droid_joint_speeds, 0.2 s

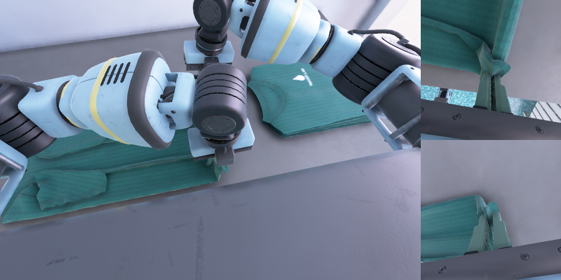R joints 103 21 -72 83 77 -92 59, 566 -71 849, 0 14 -99, 0 -99 -14, 9. L joints 106 4 -86 111 77 -94 106, 338 -68 848, 0 -5 -100, -1 -100 5, 3. Torso joints 370. Base. Head -12 63. Camera 189 -13 1251, 44 -9 -89, -20 -98 0

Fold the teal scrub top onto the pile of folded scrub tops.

[0.15, -0.19, 0.07, -0.11, 0.22, 0.05, 0.11, 0.93, 0.08, 0.46, 0.26, 0.51, 0.18, -0.04, 0.02, 0.99, 0.004, 0.000, 0.000, 0.00, 0.00, 0.00]
